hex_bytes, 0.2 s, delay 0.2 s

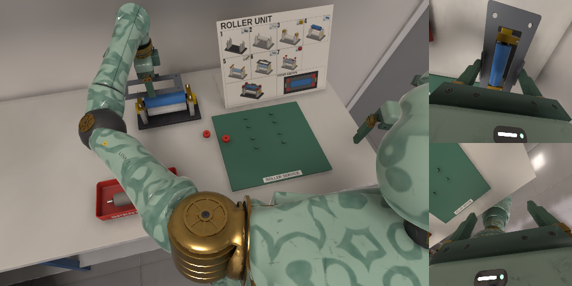R 426 517 325, 0 100 0, 99 0 -16, 110. L -202 561 568, 0 100 0, -22 0 97, 80. Base. Camera 1584, 0 85 53, 100 0 0

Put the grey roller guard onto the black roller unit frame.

8008008008008008000007B98078BA8008008005E6800800800
